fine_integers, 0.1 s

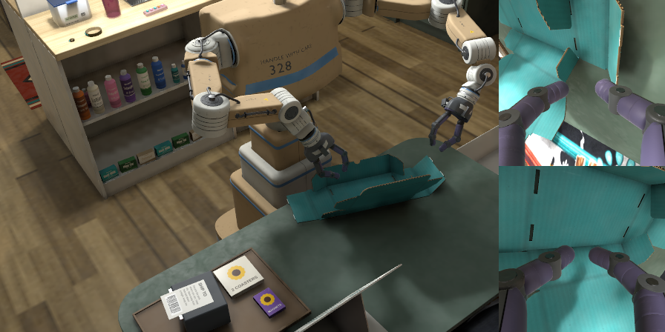R 400 -78 111, 27 45 -85, 9 87 48, 12, tips 0 -15 146, 0 14 147. L 499 222 120, 7 -72 -69, 34 67 -66, 23, tips 0 20 146, 0 -20 147. Base. Camera 1356 -911 1196, -67 38 -64, 55 83 -9
40016,-7800,11147,2273,27967,7076,1221,0,-1477,14605,0,1404,14681,49880,22170,11991,4228,26855,-11246,2348,0,2042,14603,0,-1965,14675,0,0,0

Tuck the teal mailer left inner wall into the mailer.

41628,-3740,8666,4659,28093,6292,1222,0,-1502,14658,0,1396,14705,51207,23154,8781,3393,27044,-11179,2613,0,2142,14603,0,-2144,14674,12,19,-1
